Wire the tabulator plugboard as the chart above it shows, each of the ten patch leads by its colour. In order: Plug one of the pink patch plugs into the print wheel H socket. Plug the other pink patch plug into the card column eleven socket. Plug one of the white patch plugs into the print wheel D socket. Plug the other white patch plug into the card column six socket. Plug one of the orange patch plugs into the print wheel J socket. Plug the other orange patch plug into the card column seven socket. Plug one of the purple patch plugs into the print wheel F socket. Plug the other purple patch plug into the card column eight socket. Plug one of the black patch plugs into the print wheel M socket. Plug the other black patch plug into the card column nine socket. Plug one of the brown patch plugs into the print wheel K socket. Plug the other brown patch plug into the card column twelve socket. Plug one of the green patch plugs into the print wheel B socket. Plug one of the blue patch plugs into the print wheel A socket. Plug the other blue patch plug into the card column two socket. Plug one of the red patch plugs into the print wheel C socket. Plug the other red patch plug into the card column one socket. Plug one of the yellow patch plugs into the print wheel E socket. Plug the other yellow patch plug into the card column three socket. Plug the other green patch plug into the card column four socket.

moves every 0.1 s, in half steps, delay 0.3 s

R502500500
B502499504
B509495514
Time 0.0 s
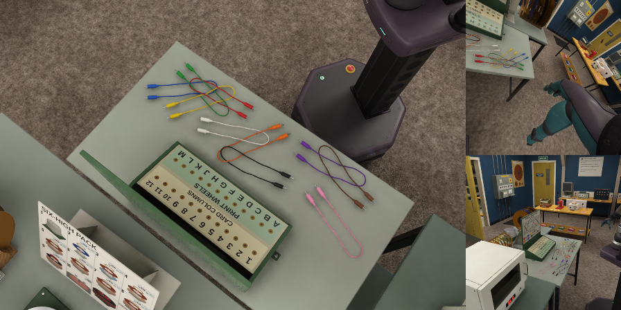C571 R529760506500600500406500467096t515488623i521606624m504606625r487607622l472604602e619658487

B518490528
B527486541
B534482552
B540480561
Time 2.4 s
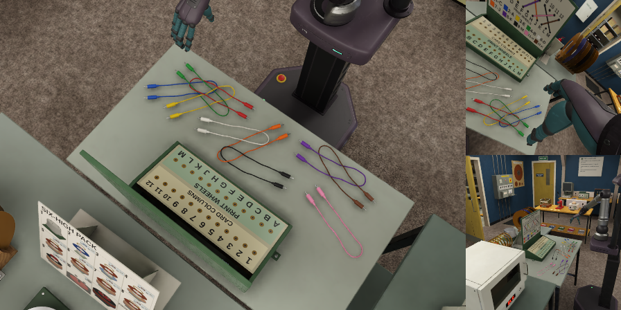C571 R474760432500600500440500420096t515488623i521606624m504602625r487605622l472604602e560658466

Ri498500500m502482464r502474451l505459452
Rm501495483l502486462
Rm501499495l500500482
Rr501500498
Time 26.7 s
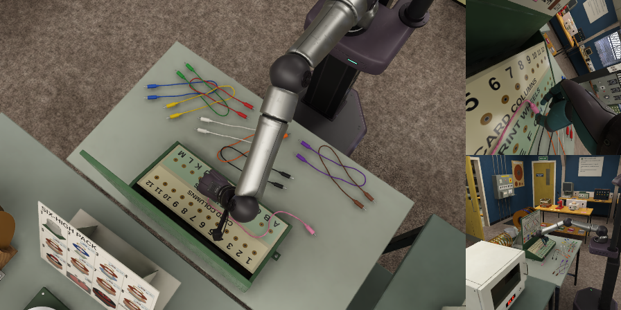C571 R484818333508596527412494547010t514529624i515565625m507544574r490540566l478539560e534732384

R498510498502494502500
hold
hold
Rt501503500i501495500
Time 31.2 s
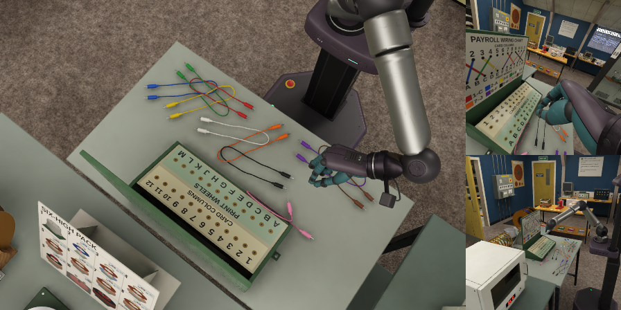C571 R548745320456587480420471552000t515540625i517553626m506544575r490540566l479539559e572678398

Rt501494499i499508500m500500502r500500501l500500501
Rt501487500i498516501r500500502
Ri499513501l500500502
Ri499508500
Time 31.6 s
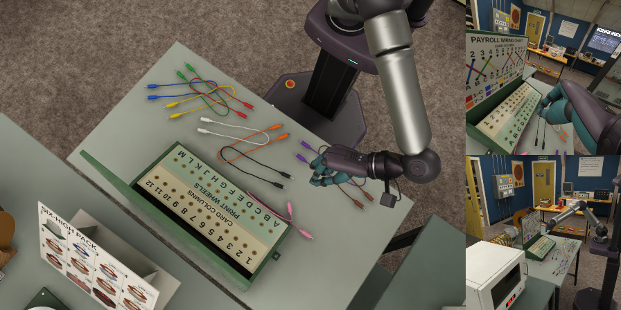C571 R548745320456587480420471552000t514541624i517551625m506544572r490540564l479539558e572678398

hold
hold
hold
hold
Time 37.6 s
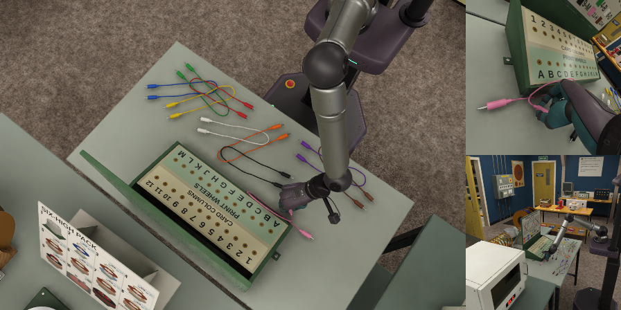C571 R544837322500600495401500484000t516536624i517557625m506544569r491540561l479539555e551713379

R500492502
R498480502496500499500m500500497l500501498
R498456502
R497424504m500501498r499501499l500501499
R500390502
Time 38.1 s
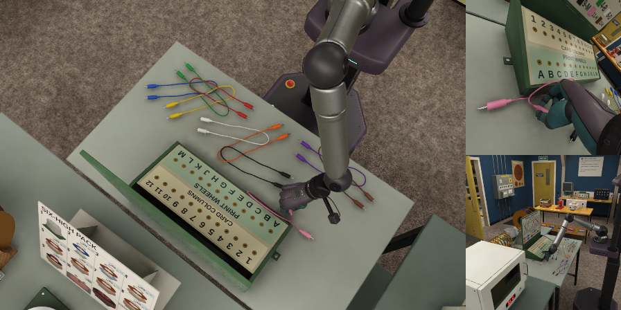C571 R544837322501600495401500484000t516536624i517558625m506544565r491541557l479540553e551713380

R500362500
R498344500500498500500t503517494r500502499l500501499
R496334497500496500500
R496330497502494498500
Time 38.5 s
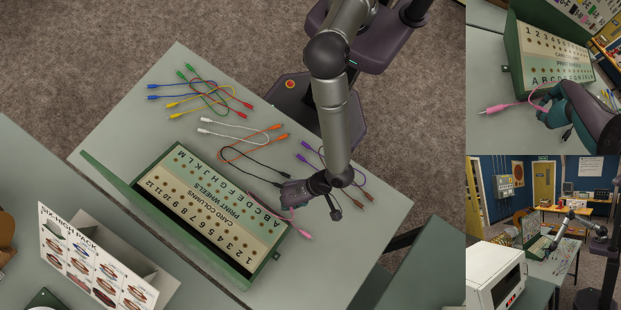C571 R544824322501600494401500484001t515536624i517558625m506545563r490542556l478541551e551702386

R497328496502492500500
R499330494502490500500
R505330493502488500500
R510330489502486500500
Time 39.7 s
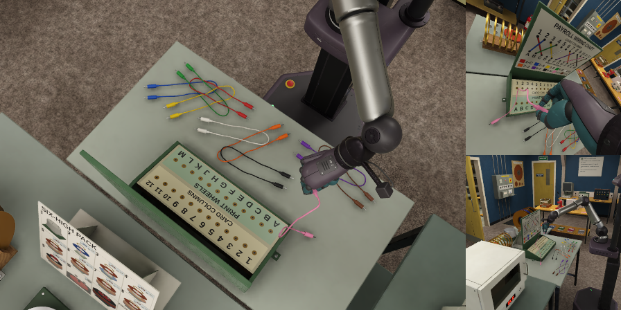C571 R549742315501600496406500467001t516536624i517557625m506545563r490543556l478542550e557671415

R570366505504482503500
R603420512504480503500
R621488516502482502500
R603558526502484500500e524486513
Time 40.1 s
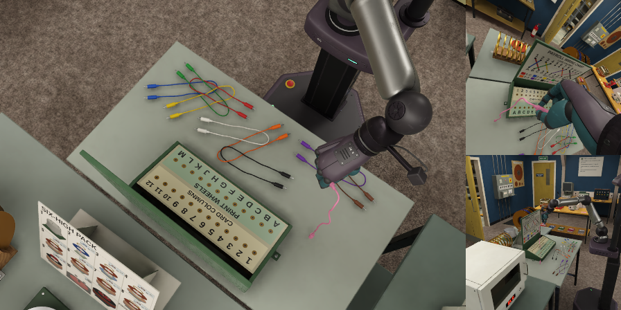C571 R553715313501600498410500457001t516536624i517558625m506545563r490543556l478542550e561669416

R562610535502488500500
R514640542
R481650554500496500500
R461652561
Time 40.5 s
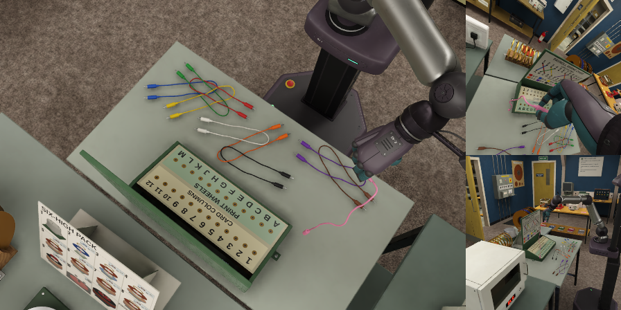C571 R571714316500600500414500448001t516536624i517557625m506545563r490543556l478542550e565667418

R452648570
R448644574t504517494
R445642575
R443642577
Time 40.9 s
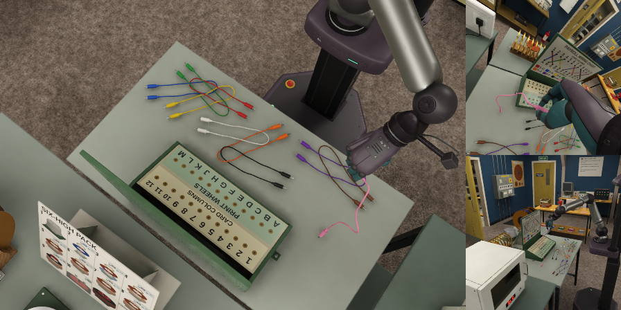C571 R569739323499600500416499446001t516536624i517557625m506545563r490543556l478542550e563665423

R445642577
R445642577
R445640577
R445642577
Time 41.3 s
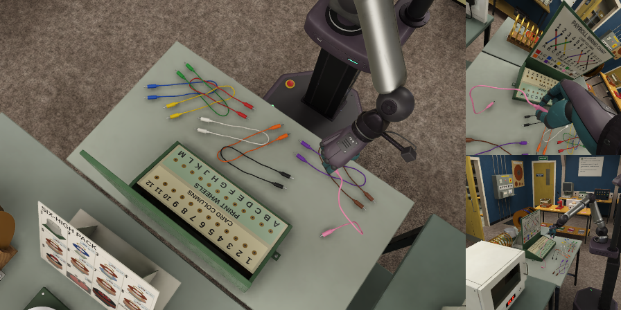C571 R560763335500600500416499446001t517536624i517557625m506545563r490543556l478542550e560665425

R445642577
R445642575
R447642576
R450640572
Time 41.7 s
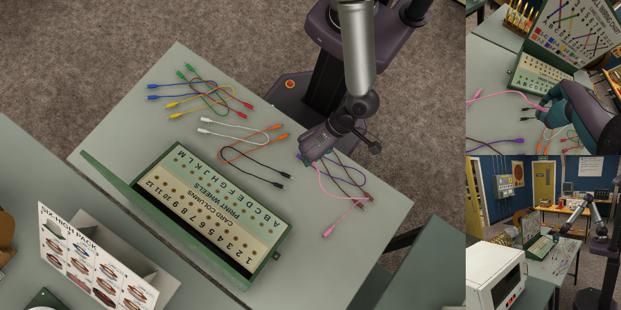C571 R551786347500600500416500446001t517536624i517557625m506545563r490543556l478542550e555669420

R457638565e414596438
R465628552
R475618537
R483600524
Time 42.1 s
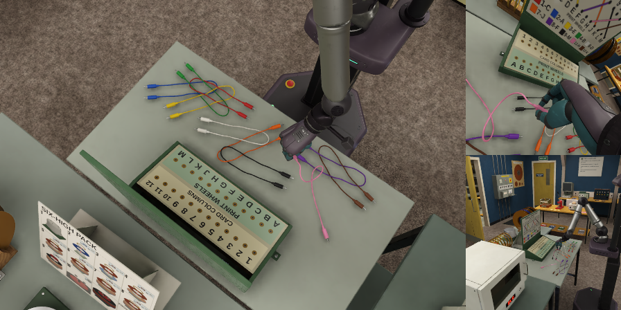C571 R542810359500600500416500446001t517536624i517557625m506545563r490543556l478542550e544681409

R490584515
R495564509
R497544506
R499526504
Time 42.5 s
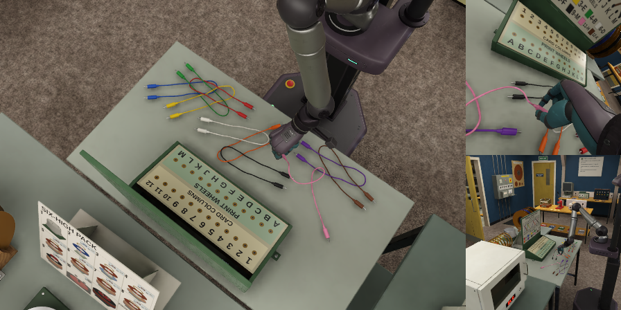C571 R538829365500600500416500446001t517536624i517557625m506545563r490543556l478542550e533697401

hold
hold
R500500502
hold
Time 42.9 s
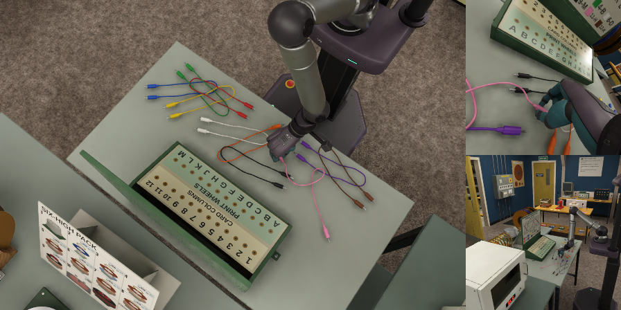C571 R537836366500600500416500446001t517536624i517557625m506545563r490543556l478542550e531703399

hold
hold
hold
hold
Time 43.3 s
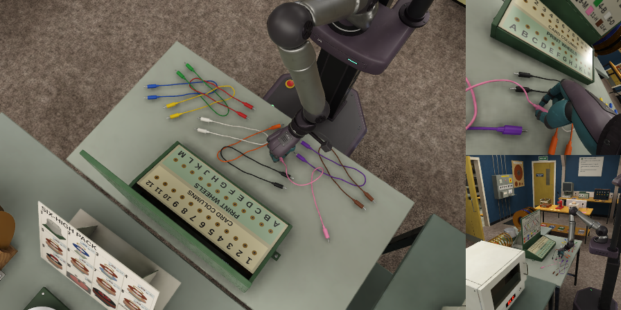C571 R537837366500600500416500446001t517536624i517557625m506545563r490543556l478542550e531703399

hold
Rt501509497i500492497
Rt500501500i500499500
Rt500498500i500502500
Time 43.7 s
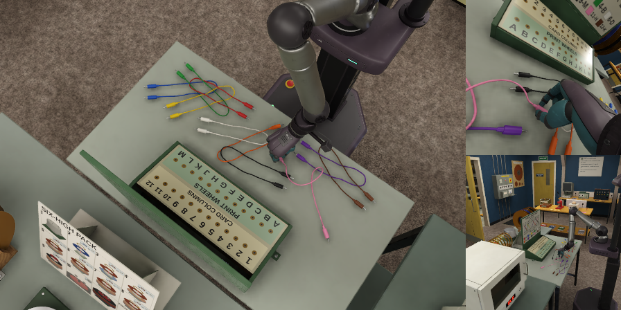C571 R537837366500600500416500446001t517536624i517557625m506545563r490543556l478542550e531703399

Rt500496500i500504500
Rt500496500
R500500500i500503500
Ri500502500m500498503r500498502l501498502
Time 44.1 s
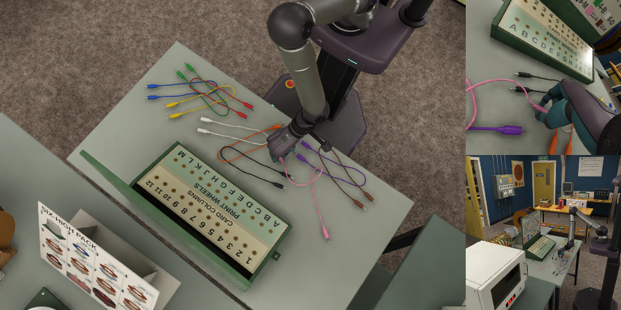C571 R537837366500600500416500446004t517533624i517560625m506545563r490543556l478542550e531703399

hold
R502490502m500500502r500499502l500499501
R500476502i499501500m500501501r500500501l500500501
R500470502r500500501
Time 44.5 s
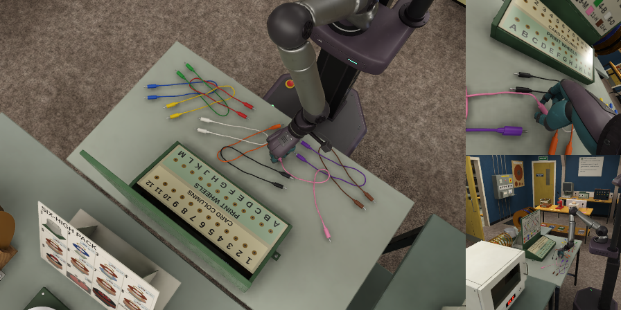C571 R537837365500600500416500446008t517531624i517563625m506544565r490542557l479540552e531703398

R499476504t499499500m500500502r500500502l500500502
Rm500499505r500499504l500499503
Ri499500500r500499504l501499504
Rt499499500m500500505r500499504l501499504
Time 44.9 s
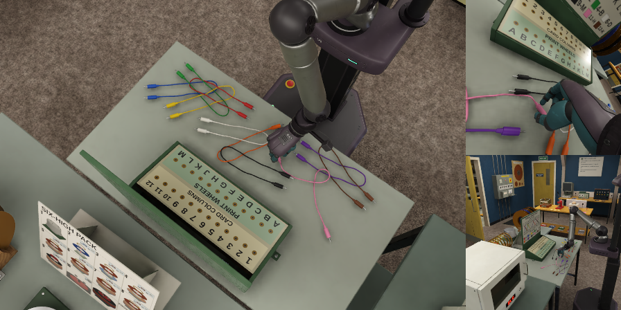C571 R537833365500600500416500446009t517530624i516564625m506544566r490541559l478540553e532700400

Rm500499503r500500504l501500504
Rm500500502r500500502l500500502
R500498500503502504500m500500502r500500502l500500501
R500496498508504513500l500500501e521504477
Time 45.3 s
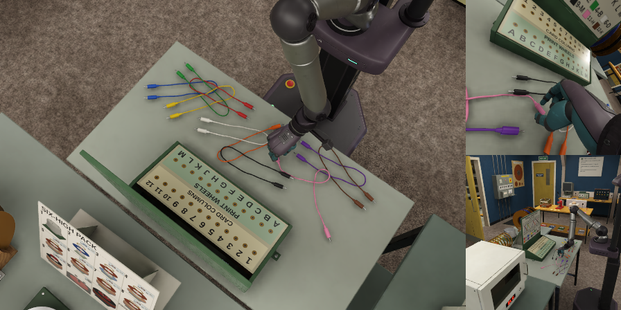C571 R537833365500600500416500446009t516529624i515565625m506543572r490540564l479539558e532699400

R501496494519510525500
R503498490530516534500
R502500486547522541500
R504502484561528543500e582552418
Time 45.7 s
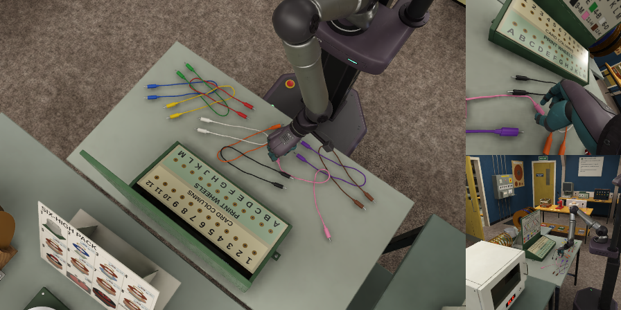C571 R537832365494600504415497448010t515529624i515565625m506543574r490540566l479539560e535700397

R502504484572532536500e562570426
R502506486575534524500
R501508490569530513500
R501508494558526504500
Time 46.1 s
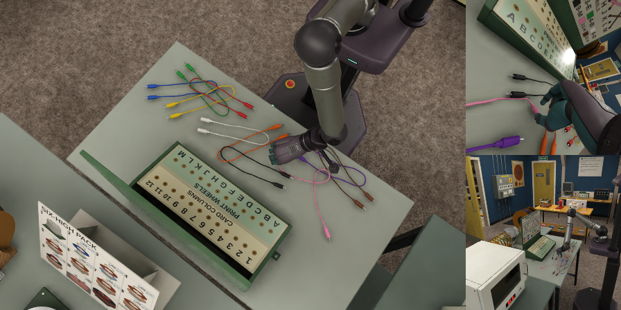C571 R536832363474590535410490458010t515529624i515565625m506543574r490540566l479539560e548706384

R499508496540518499500
R498506498527512498500
hold
hold
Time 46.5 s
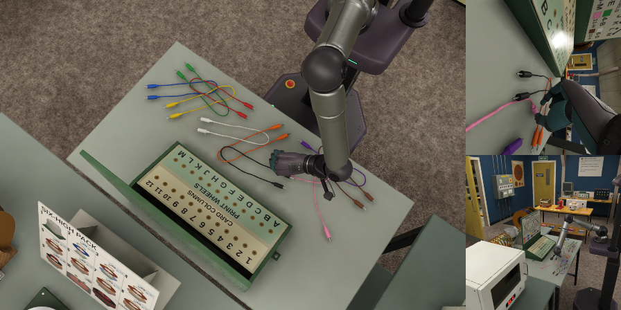C571 R536833362478571567404498471010t515529624i515565625m506543574r490540566l479539560e551719378

hold
hold
R497510504496502499500
R496518503492504499500
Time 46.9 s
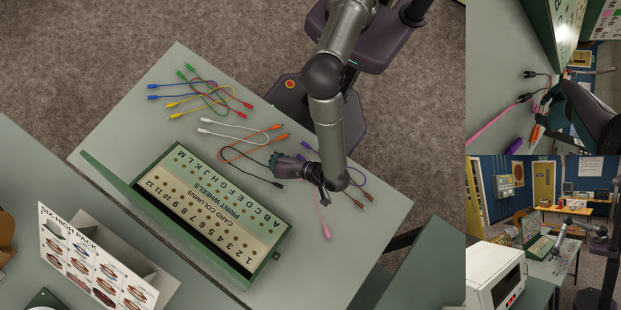C571 R536833362480567572404500473010t515529624i515565625m506543574r490540566l479539560e551721377

R496522503
R498518502
hold
hold
R499502504
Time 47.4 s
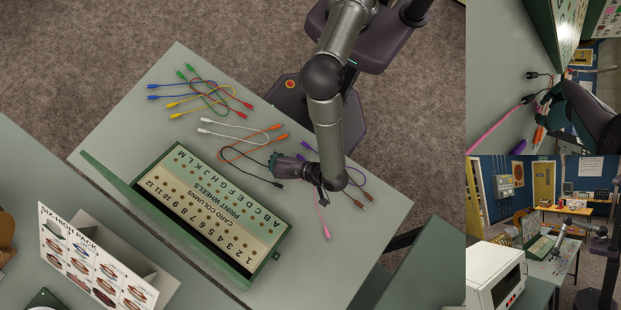C571 R535836363482569570403500475010t515529624i515565625m506543574r490540566l479539560e550723377

R499500504t499504500i500495500
Rt500504500
Rt500504500i501494500
Rt500504500i501494500
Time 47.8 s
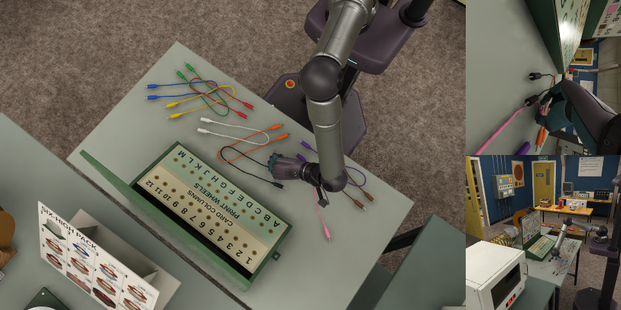C571 R535837362482569570403500475009t515530624i515564626m506543574r490540566l479539560e550724376

Ri501493499
Rt500504500i501492499
Rt500503499i501493498
Rt501511496i502487495m500500498r500500498l500500498
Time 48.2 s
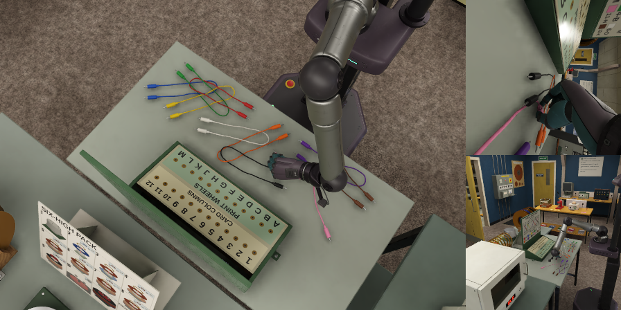C571 R535837363482569570403500475002t515534624i516559626m506543574r490540566l479539560e550723376

Rt502518493i503481492m500500497r500500497l501500497
Rt502519493m500500497
Ri503481492m500500497r500500497l501501497
Rm500500497r500500497
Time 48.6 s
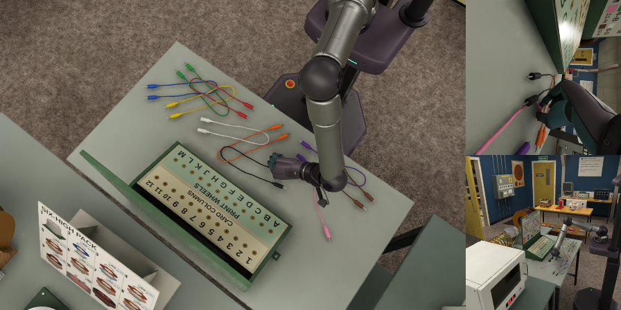C571 R535837363482569570403500475000t515535624i516557626m506543572r490540564l479539558e550724376

Rm500500497l500500498
Rm500500497r500500497l500500498
hold
Rm500500497r500501497l500501498
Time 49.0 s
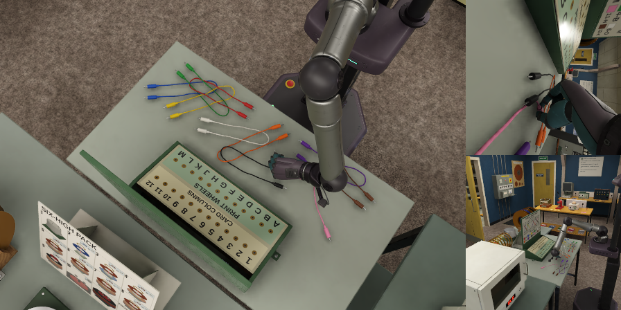C571 R535837363482569570403500475000t515535624i516557626m506544568r491540561l479540555e550724376

hold
R500494502502500500500m500500497l500501498
R502482500504498501500m500501498r499501499
R504458499506498501500t502515495i503484494m500501498r499501499
R508426497t501510497i502490497l500501499
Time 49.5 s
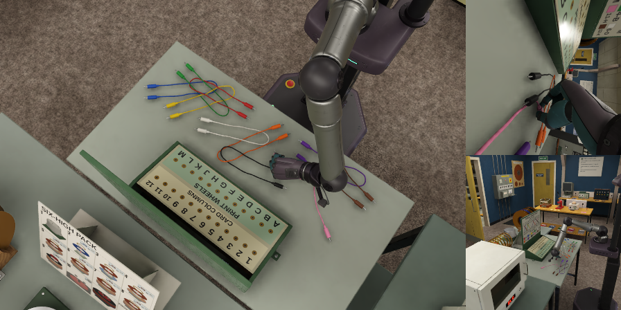C571 R535837363482569570403500475000t515535624i516557626m507544565r491541558l479541552e551724376

R517394492502498502500t501508498i501492498r500501499
R530368488497498504500i501491497
R545354482491498507500r500501499
R558348475484498512500
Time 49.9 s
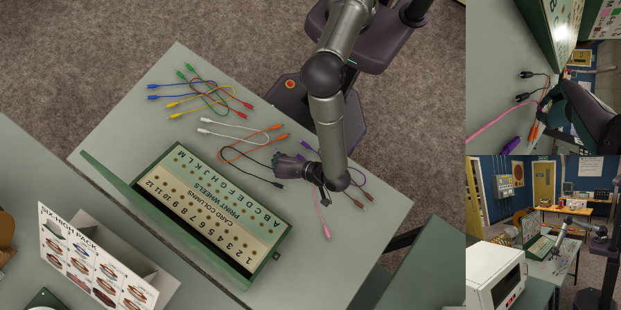C571 R537827362481567572403500474001t515535624i516557626m507545563r490542556l478542551e551717378

R569348471476498517500t501511496i502490496
R573348469467496520500t501513496i502488496
R571350465459494523500t501515495i502486495
R566354462450492524500t502516494i503484494
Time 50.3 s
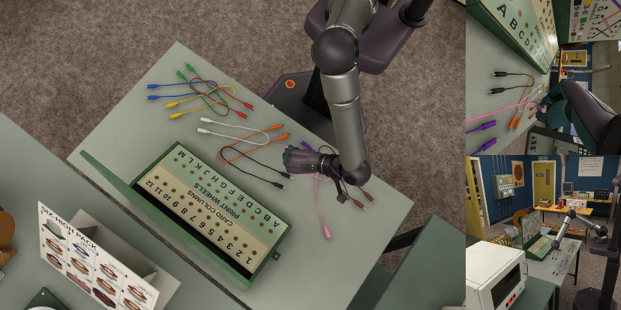C571 R545803357476571566404492473002t515534624i516557626m507545563r490543556l478542551e557699384

R559358453444492523500t502518494i503482493
R550362444439490522500t502518493
R543366437433490517500i503481492
R537370432430488513500t502515495i503484494
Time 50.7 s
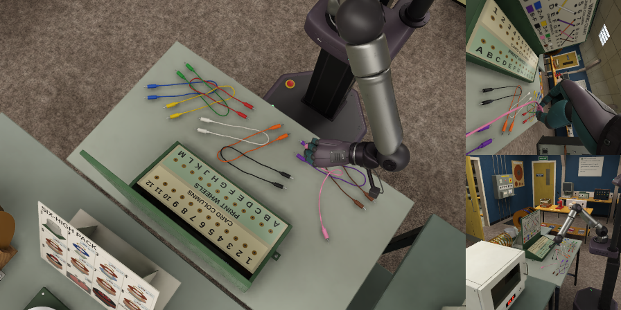C571 R556780350463582544407473474001t515535624i516557626m507545563r490543556l478542551e567684393

R531372432426486508500t501510497i502490496
R529374433425486504500t501508498i502492497
R524372441424484498500i501492497
R521368450422482492500
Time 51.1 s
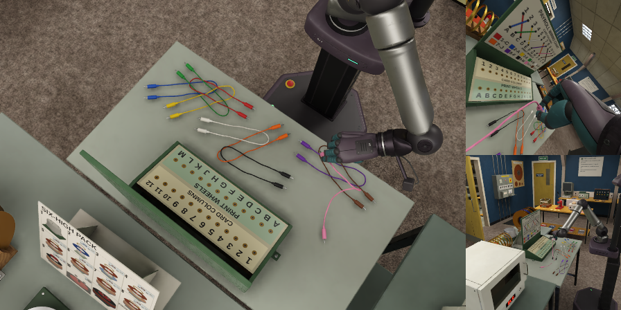C571 R562759337454589508412456482001t515535624i516557626m507545563r490543556l478542551e573674403

R512362467423482486500
R504358488426480482500
R492368515429480476500
R475388547431478473500i501492498
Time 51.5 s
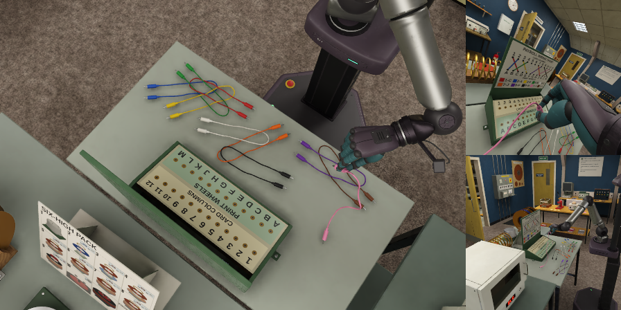C571 R565737326458584465412454494002t515534624i516557625m507545563r490543556l478542551e575665417

R462442570438480469500
R451512580445482470500
R442578573461486475500
R432622553474490480500
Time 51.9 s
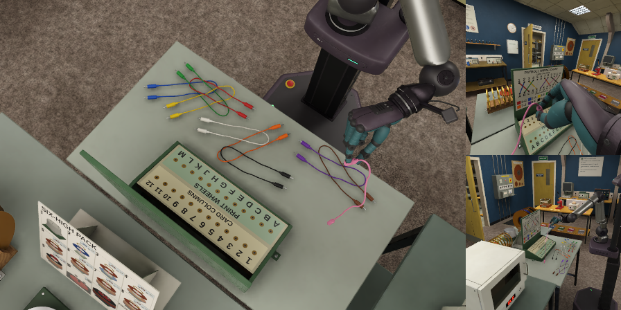C571 R563718329475568431406466500002t515534624i516557626m507545563r490543556l478542551e580657444

R418638537488494486500t502511496i502489496
R404636525t501513496i502488496
R392628522t502514495i503486495
R382620520t502513496i502488496
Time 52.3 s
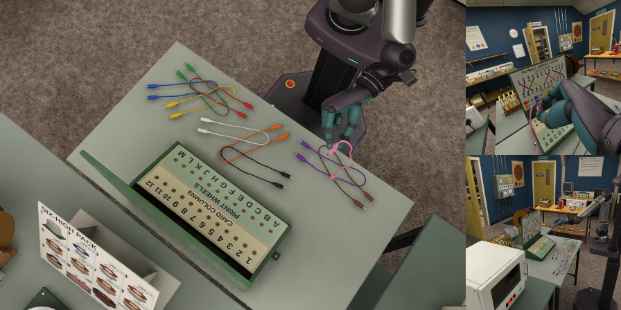C571 R553733338487556418403476499001t515535624i516557626m507545563r490543556l478542551e582657449

R378614522498500500500t501511497i501490497
R376612524t501512496i501488496
R376612524t501510497i501489496
R374610523t502512496i502487495
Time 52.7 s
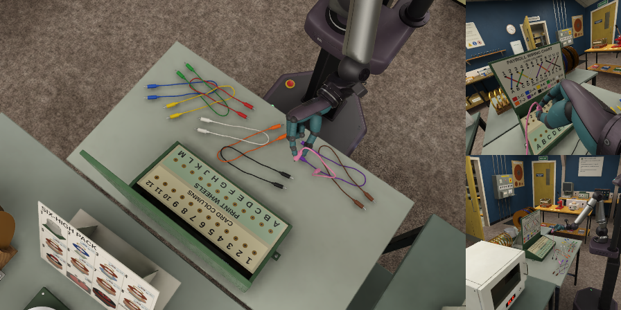C571 R534754341489556418402478498001t515535624i516557626m507545563r490543556l478542551e569660434

R374610521t502510497i502489496
R374610521t502512496i502488496
R378612522t501514495i502486495
R380616520t502516494i503484494
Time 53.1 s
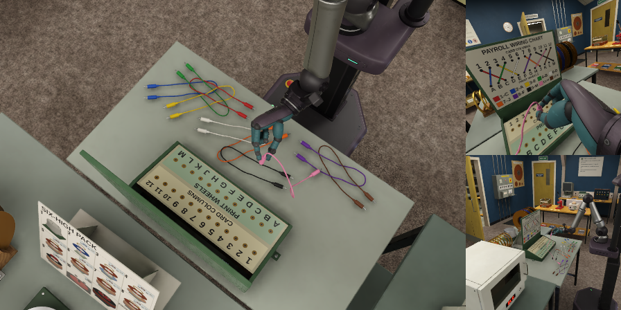C571 R514772344489555417402478498001t516535624i516557626m507545563r490543556l478542551e549671422

R389620513t502518494i503482493
R405626501t502518493
R428620492
R450608485
